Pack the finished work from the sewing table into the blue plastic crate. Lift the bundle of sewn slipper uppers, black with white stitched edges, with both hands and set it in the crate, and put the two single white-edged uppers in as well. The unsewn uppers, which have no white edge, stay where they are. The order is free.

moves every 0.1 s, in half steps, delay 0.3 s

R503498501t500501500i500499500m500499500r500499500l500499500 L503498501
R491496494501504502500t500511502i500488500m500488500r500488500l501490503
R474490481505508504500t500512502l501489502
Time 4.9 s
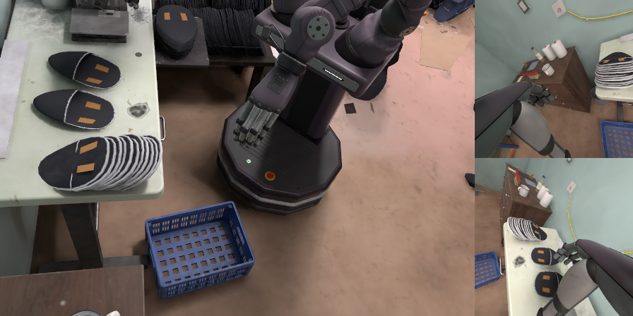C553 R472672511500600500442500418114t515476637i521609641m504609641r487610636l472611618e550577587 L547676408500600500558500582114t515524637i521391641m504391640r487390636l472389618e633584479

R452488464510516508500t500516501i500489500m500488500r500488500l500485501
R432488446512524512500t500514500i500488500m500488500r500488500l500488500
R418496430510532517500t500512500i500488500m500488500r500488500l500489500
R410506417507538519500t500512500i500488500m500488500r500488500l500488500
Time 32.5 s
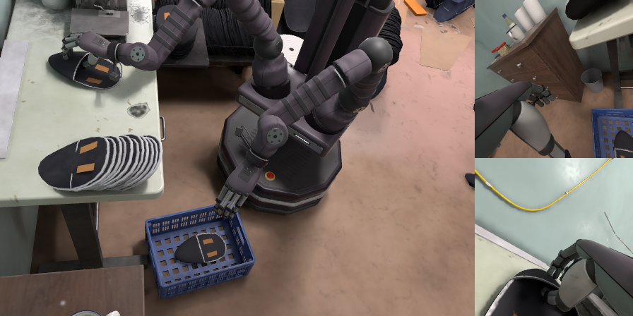C553 R410738506433573515429431516022t516522640i521558641m504560641r487561636l472562621e525677558 L547762408500600500558500582114t515524637i521391641m504391640r487390636l472389618e633670479

Rt500505500i500494500m500495500r500495500l500494500
Rt500505500i500494500m500495500r500495500l500494500
Rt500505500i500494500m500494500r500495500l500494500
Rt500506500i500493499m500494500r500495500l500494500
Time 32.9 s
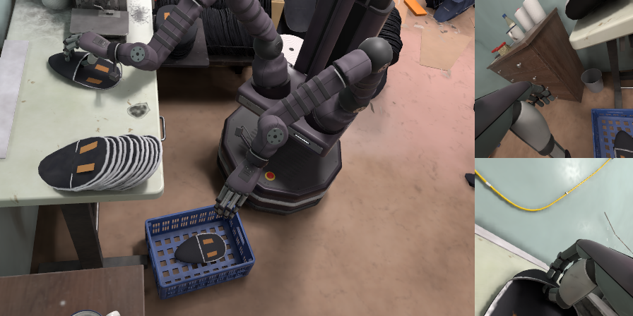C553 R410738506433573515429431516009t515528640i521551641m504554641r487554636l472554621e525677558 L547762408500600500558500582114t515524637i521391641m504391641r487390636l472389618e633670479

Rt500506500m500494500r500495500
Rt500505499m500494499r500495500
Rt501512496i499491496m500497498r500495500
Rt502527490i497484492m500493496
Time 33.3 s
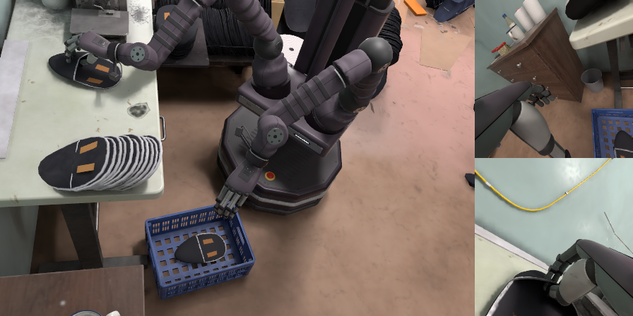C553 R410738506433573515429431516001t515531640i521547642m504548641r487548636l472548621e525677558 L547762408500600500558500582114t515524637i521391641m504391641r487390636l472389618e633670479

Rt504539482i496477487m501490494
Rt505542480i496475486m501489494
R502490499
R502478499i496475486
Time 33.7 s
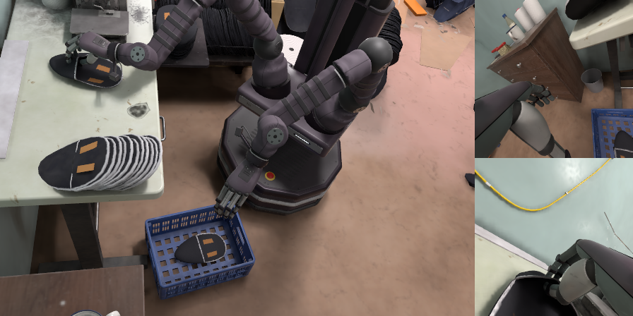C553 R410738506433573515429431516000t515533640i521546642m504545641r487542636l472545621e525677558 L547762408500600500558500582114t515524637i521391641m504391641r487390636l472389618e633670479

R504462495
R507448489t504541479
R513434478
R516424465
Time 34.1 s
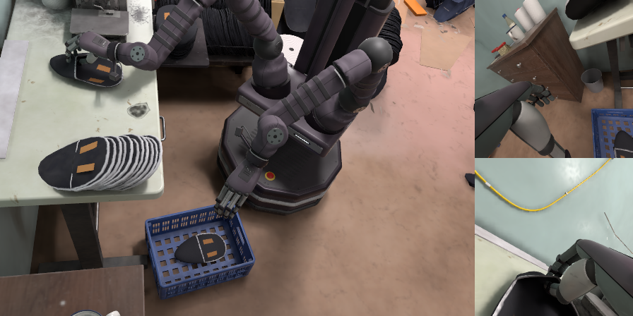C553 R410737506433573516429431516000t516534640i522546642m505545641r487542636l472545621e525677558 L547762408500600500558500582114t515524637i521391641m504391641r487390636l472389618e633670479

R520420453
R523426446
R525436445
R523450449
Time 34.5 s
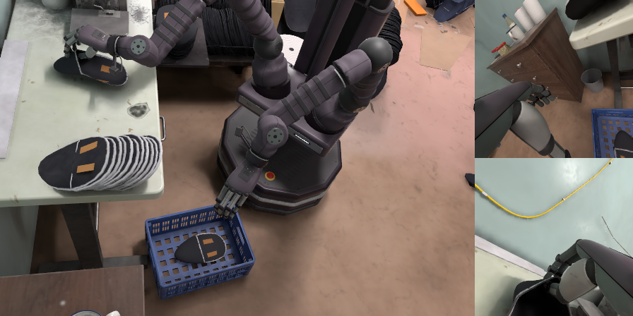C553 R412727502433573515429431516000t516535640i522546642m505544641r487542636l472545621e527675558 L547762408500600500558500582114t515524637i521391641m504391641r487390636l472389618e633670479

R520464460
hold
R507488489
hold
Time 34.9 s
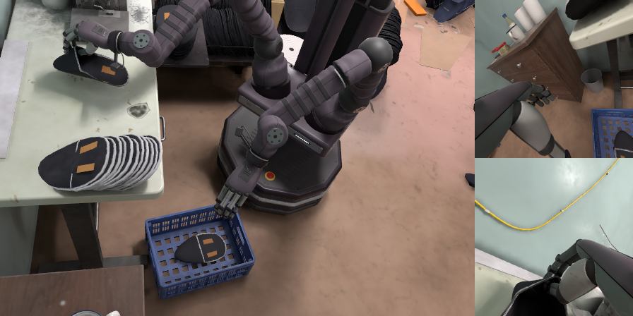C553 R415718495433573515429431516000t516535640i522546642m505544641r487542636l472545621e528675555 L547762408500600500558500582114t515524637i521391641m504391641r487390636l472389618e633670479

hold
hold
hold
hold
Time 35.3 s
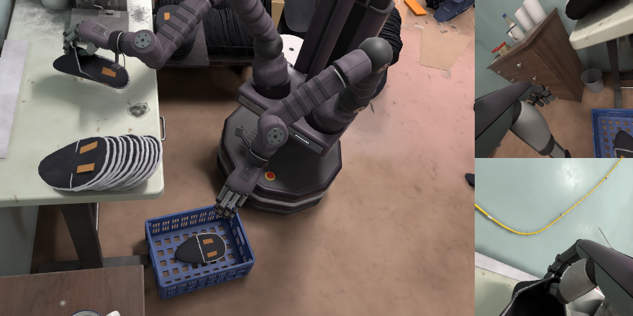C553 R416716491433573515429431516000t516535640i522546642m505544641r487542636l472545621e529675554 L547762408500600500558500582114t515524637i521391641m504391641r487390636l472389618e633670479

hold
hold
hold
hold
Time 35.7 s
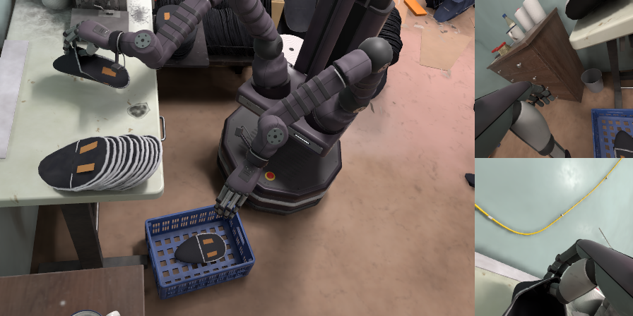C553 R416716491433573515429431516000t516535640i522546642m505544641r487542636l472545621e529675554 L547762408500600500558500582114t515524637i521391641m504391641r487390636l472389618e633670479

hold
hold
hold
hold
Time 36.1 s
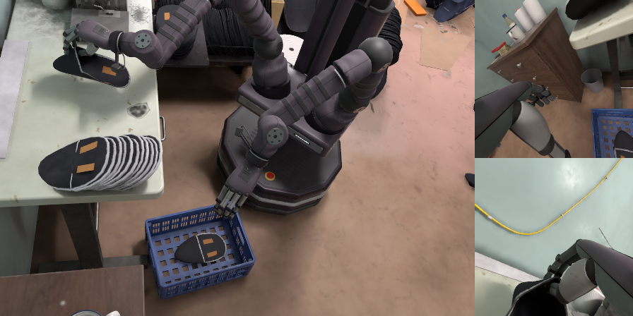C553 R416716491433573515429431516000t516535640i522546642m505544641r487542636l472545621e529675554 L547762408500600500558500582114t515524637i521391641m504391640r487390636l472389618e633670479

hold
hold
R520492490498500497500
R540486478499500494500
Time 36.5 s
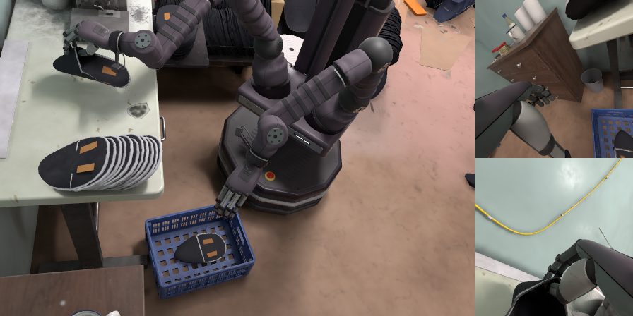C553 R416716491433573515429431516000t516535640i522546642m505544641r487542636l472545621e529675554 L547762408500600500558500582114t515524637i521391641m504391641r487390636l472389618e633670479

R567480464496500486500
R586480457496502479500
R606482452494502471500
R621484450494502466500
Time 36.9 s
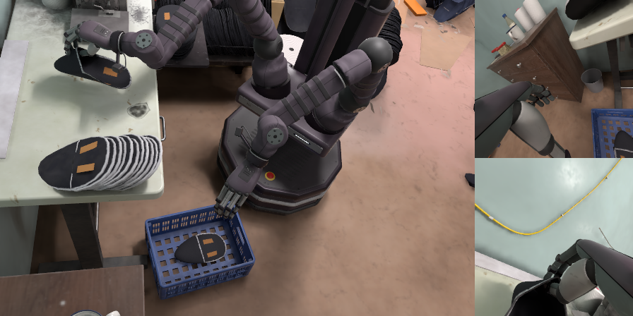C553 R419715490435574515428433516000t516535640i522546642m505544641r487542636l472545621e530674554 L547762408500600500558500582114t515524637i521391641m504391641r487390636l472389618e633670479

R630488449493504462500m500489494
R636490450493504458500
R638494449492504456500
R640494450491502454500
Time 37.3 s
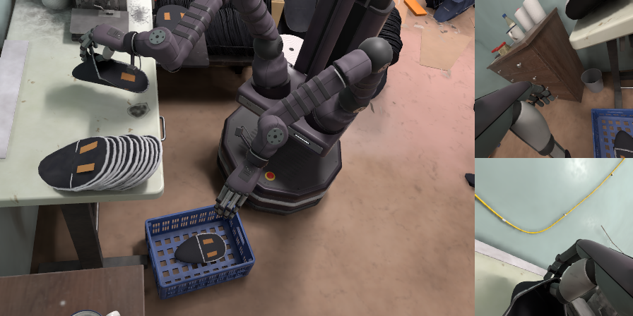C553 R433713483444582513420443519000t516535640i522546642m505544641r487542636l472545621e534672553 L547762408500600500558500582114t515524637i521391641m504391641r487390636l472389618e633670479

R645498449491502451500
R651502448490502450500m502490494e514498477
R657512447490500450500t504540480
R658524448491498451500
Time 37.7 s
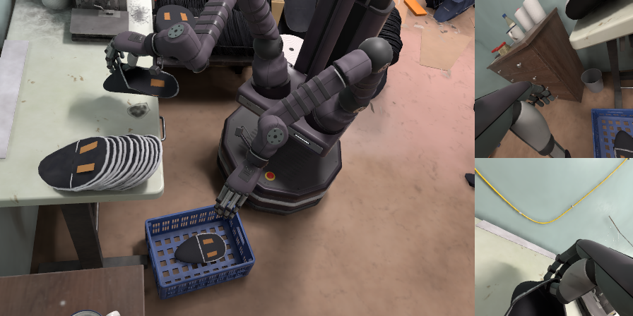C553 R457713474467594509409466523000t516536640i522546643m503543640r487542636l472545621e539670551 L547762408500600500558500582114t515524637i521391641m504391641r487390636l472389618e633670479

R654542449493494453500
R649558452492490456500
R638580454495486461500
R628600457496480467500
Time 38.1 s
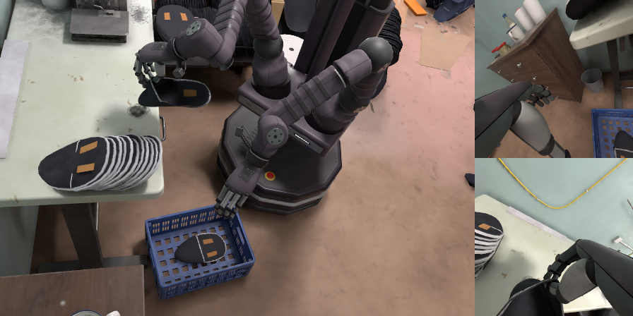C553 R483716465492600504403491524000t517536640i523547643m507544641r487542636l472545621e541669548 L547762408500600500558500582114t515524637i521391641m504391641r487390636l472389618e633670479

R615620463498476473500
R602636468499472479500
R587648473501470486500
R573658477500468493500e487518475
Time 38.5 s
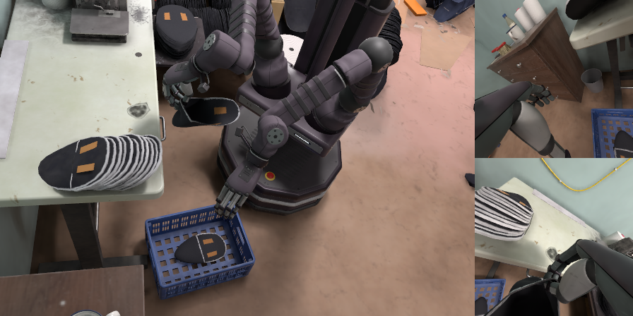C553 R502726458510599502402510518000t517536640i523547643m507544641r487542636l472545621e543669547 L547762408500600500558500582114t515524637i521391641m504391641r487390636l472389618e633670479

R558664484502464499500
R547670488501464502500
R537672492500462507500
R531674493499462510500
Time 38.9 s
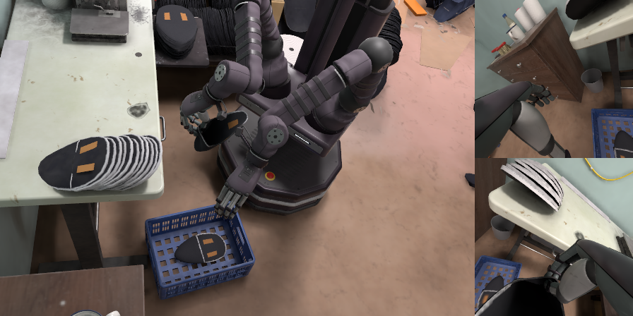C553 R518752453519598505402519500000t517537640i523547643m507544641r487542636l472545621e541671543 L547762408500600500558500582114t515524637i521391641m504391641r487390636l472389618e633670479

R525674494497462511500
R522676494497462511500e479550431
R519676493496462512500e477562423
R517676490496464512500e475574417
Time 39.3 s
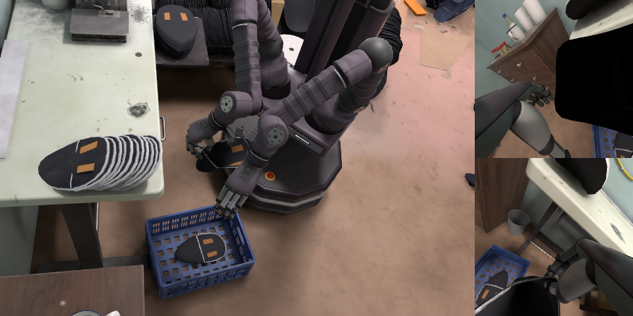C553 R524778451513599509403515481000t517537640i523547643m507544641r487542636l472545621e540676535 L547762408500600500558500582114t515524637i521391641m504391640r487390636l472389618e633670479

R518678487496464512500e477588411
R517678482496466512500
R515676479495468510500
R515674475492470510500
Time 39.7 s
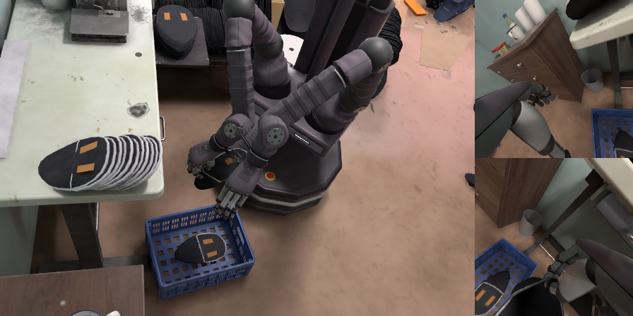C553 R526806450505599510408508462000t516537640i523547643m507545641r487542636l472545621e536686523 L547762408500600500558500582114t515524637i521391641m504391640r487390636l472389618e633670479

R513674471492472510500
R514674468492472510500
R513674464492474510500
R513672459492476510500
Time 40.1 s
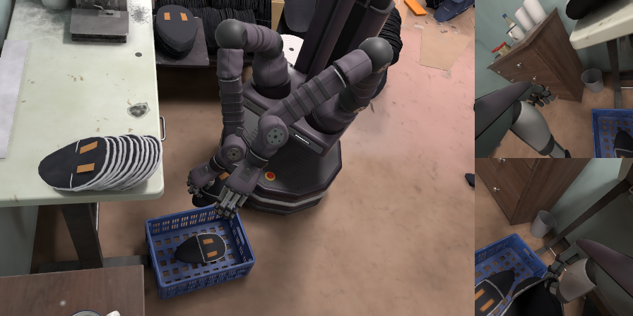C553 R528833446498600508416503446000t516537640i523547643m507545641r487542636l472545621e532705509 L547762408500600500558500582114t515524637i521391641m504391641r487390636l472389618e633670479

R511672456491476508500e509674450
R510672452492478507500
R511670449492480507500
R509666445492482507500
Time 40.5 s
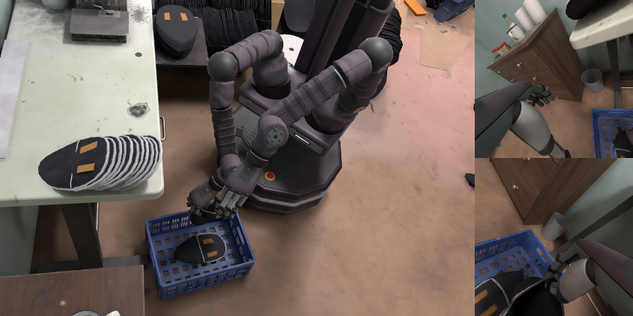C553 R530861441493600505424497435000t516537640i523547643m507545641r487542636l472545621e531730500 L547762408500600500558500582114t515524637i521391641m504391641r487390636l472389618e633670479

R509658445492482507500
R508644448494484506500
R505620455493488504500
R502594461495492503500
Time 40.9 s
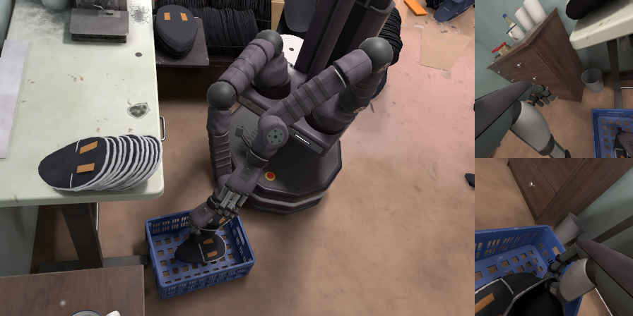C553 R532884434490599502431494428000t516537640i523546643m507545641r487542636l472545621e534750496 L547762408500600500558500582114t515524637i521391641m504391641r487390636l472389618e633670479

R500568469495494503500
R499544475495496503500
R501526486
hold
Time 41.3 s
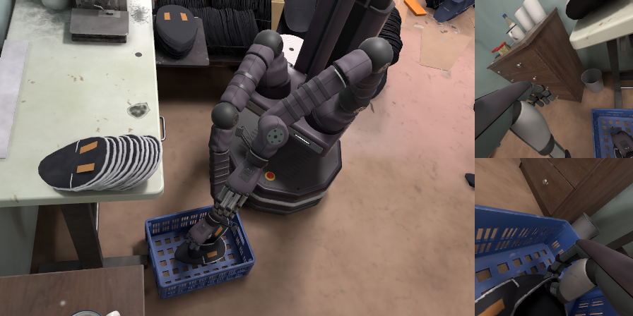C553 R533907426488599499436492423000t516537640i523546643m507545641r487542636l472545621e543778498 L547762408500600500558500582114t515524637i521391641m504391641r487390636l472389618e633670479

hold
hold
hold
hold
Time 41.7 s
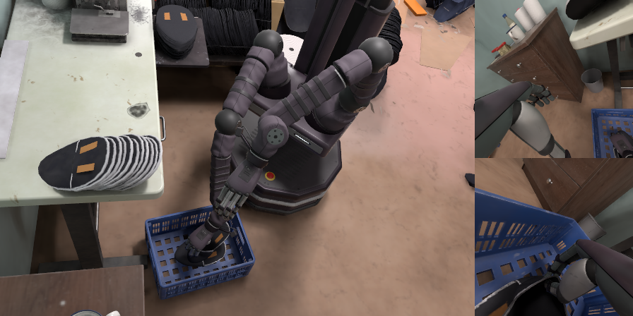C553 R533911424487599497438490423000t516537640i523546643m507545641r487542636l472545621e545782499 L547762408500600500558500582114t515524637i521391641m504391641r487390636l472389618e633670479

hold
hold
R497498499
hold
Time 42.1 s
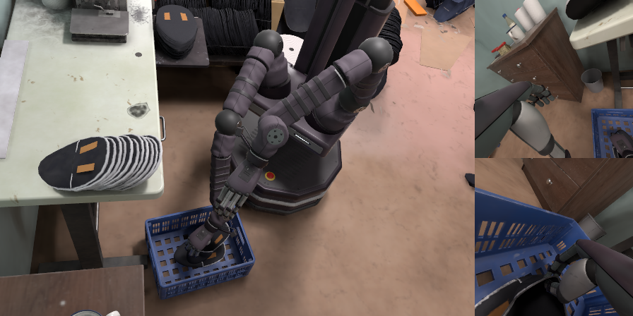C553 R533911424487599497438489423000t516537640i523546643m507545641r487542636l472545621e545783499 L547762408500600500558500582114t515524637i521391641m504391641r487390636l472389618e633670479

hold
hold
hold
hold
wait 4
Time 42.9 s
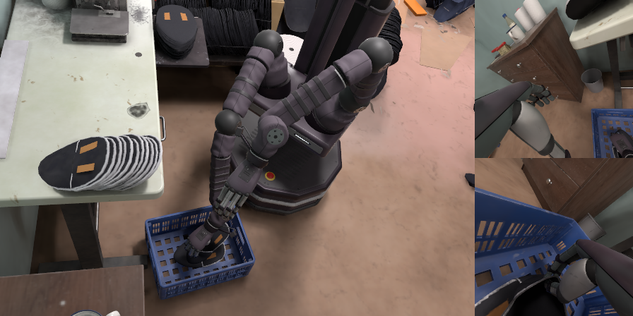C553 R533911424487599497438489423000t516537640i523546643m507545641r487542636l472545621e545783499 L547762408500600500558500582114t515524637i521391641m504391641r487390636l472389618e633670479

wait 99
Rt504537481i495476486r500501500
Rt502521491i497490493m498499497r499510501l500508501
R500496500t500493499i499514499m499514499r499517501l500519501
Rt500477500i499520499m498525501r500525500l499523500
Rt499472501i498521498m499523501r501518499l501516499
Rt499481501i499514499m499513500r501511499l501508499
Rt500494500i500505499r501505500l500506499
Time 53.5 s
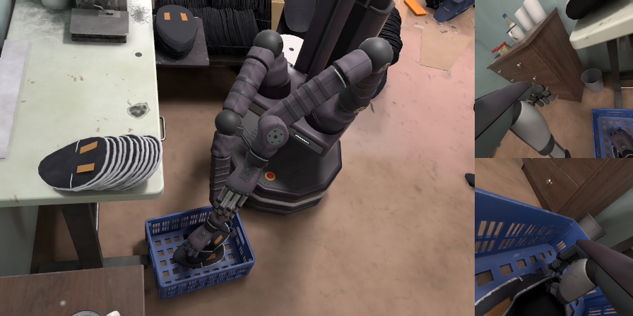C553 R533911424487599497438489423002t516536638i522554641m505553639r486555637l472559622e545783499 L547762408500600500558500582114t515524637i521391641m504391641r487390636l472389618e633670479

Rm500499500
Rt500501500m500499500r500501500
hold
R500496500
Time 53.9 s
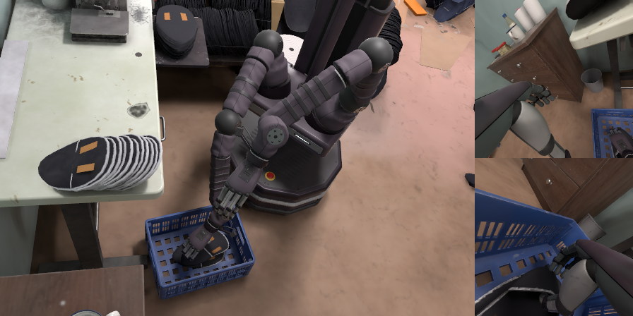C553 R533911423487599497438489423044t515512639i521571640m504571640r488571636l472573621e545783499 L547762408500600500558500582114t515524637i521391641m504391641r487390636l472389618e633670479

hold
hold
hold
hold
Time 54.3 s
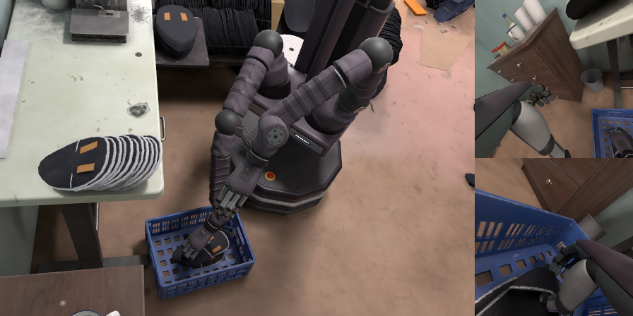C553 R533911423487599497438489423043t515513640i521571640m504570640r487571636l472574621e545782499 L547762408500600500558500582114t515524637i521391641m504391641r487390636l472389618e633670479

R501494502e505492497 L500494500
R501484502e504484495 L500486500e499490498
R500472500e505472497 L501472502e499476498
R500456500e503460498 L501458502e499462498
R500444500e499446498 L501444502e500450500
R500430500e495432496 L501432502e502444499
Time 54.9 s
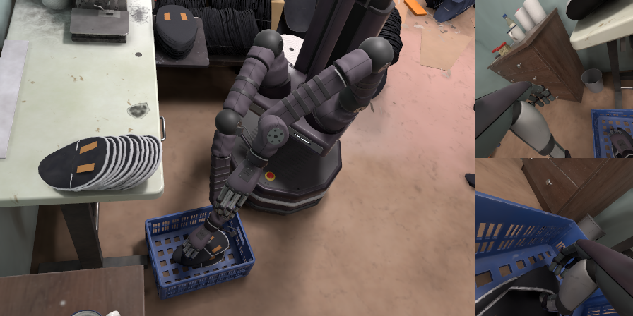C553 R533909424487599497438489423043t515513640i521571640m504570640r487571636l472574621e545780499 L547761408500600500558500582114t515524637i521391641m504391641r487390636l472389618e633668479

R500432500e496434498 L501432502e502442499
R500432500e496434498 L499432503e502442499
R501440502e500444500 L501440502e499444498
R501442502e500444500 L501440502e499444498
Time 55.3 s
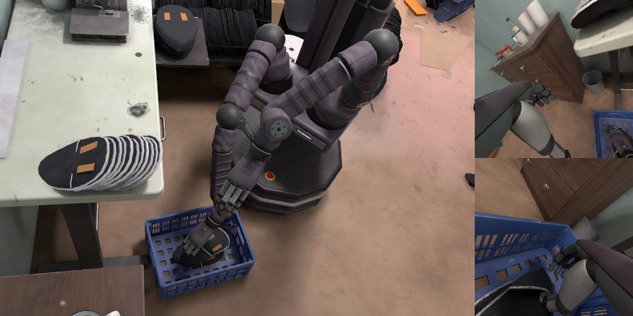C553 R533901424487599497438489423043t515513640i521571640m504570640r487571636l472574621e545774498 L547753408500600500558500582114t515524637i521391641m504391641r487390636l472389618e633663479

R500440500e500444500 L501440502e499444498
R500442500e501446502 L501442502e496444498
R500440500e501444502 L499442503e496444498
R500440500e501444502 L501442502e496444498
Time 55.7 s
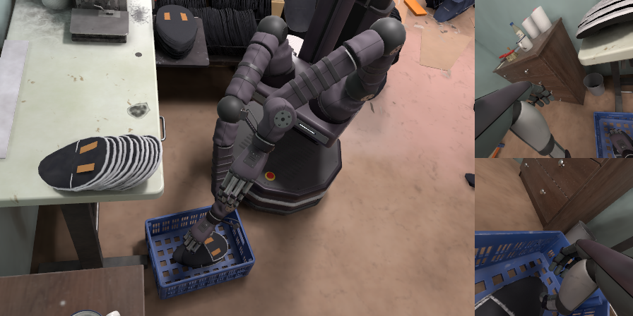C553 R533892423487599497438489423043t515513640i521571640m504570640r487571636l472574621e545764498 L547743408500600500558500582114t515524637i521391641m504391640r487390636l472389618e634654479

R501440502e500444500 L499440503e497444499
R501444502e503446501 L501444502e496444498
R501442502e503446501 L501442502e496444498
R500442500e503444501 L501442502e498444497
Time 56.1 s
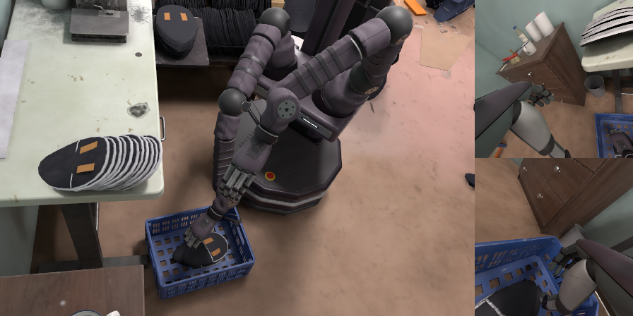C553 R533883423487599497438489423043t515513640i521571640m504570640r487571636l472574621e545755498 L547734408500600500558500582114t515524637i521391641m504391640r487390636l472389618e634645479

R500440500e501444502 L501442502e498444497
R500440500e501444502 L501440502e499444498
R501442502e501446502 L501440502e497444499
R501448502e504452502 L501446502e495444499
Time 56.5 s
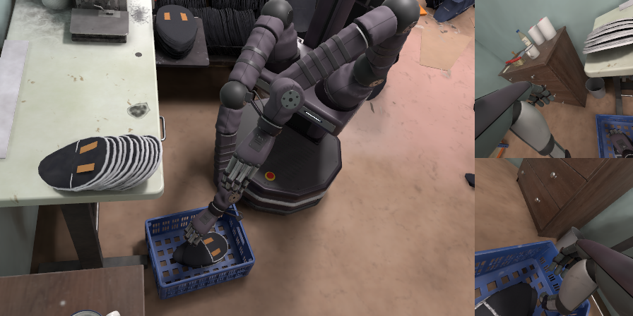C553 R533874423487599497438489423043t515513640i521571640m504570640r487571636l472574621e545746498 L547726408500600500558500582114t515524637i521391641m504391640r487390636l472389618e634636479

R501458502e508464505 L499456503e492450498
R500472500e506478506 L501472502e492466498
Re504490502 Le493482497
hold
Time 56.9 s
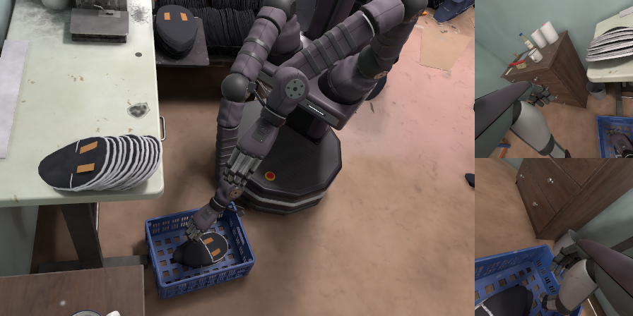C553 R533865423487599497438489423043t515513640i521571640m504570640r487571636l472574621e545736498 L547716408500600500558500582114t515524637i521391641m504391640r487390636l472389618e633625479

hold
R501496502
hold
hold
R500496500 L498498501
